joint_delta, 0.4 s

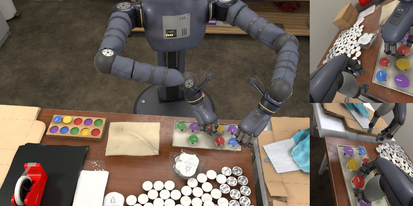R joints 95 16 -105 97 60 -54 61, 548 62 23, 0 0 -100, 84 54 0, 31, tips 15 24 124, 24 70 125, 6 69 125, -10 40 64, -21 39 58. L joints 82 37 -72 70 98 -68 -31, 656 176 90, 0 0 -100, -51 86 0, 26, tips 15 -27 125, 21 -67 125, 4 -68 125, -12 -68 122, -28 -70 110. Torso joints 518. Base. Camera 1263 -165 1032, -66 2 -76, 10 99 -5

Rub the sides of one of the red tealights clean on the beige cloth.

R559506482538502461481485t501509498i499494499m500496499r500500496l501500497 L514428462537453541617499t500500500i500500500m500500500r500500500l500499500 B500500500
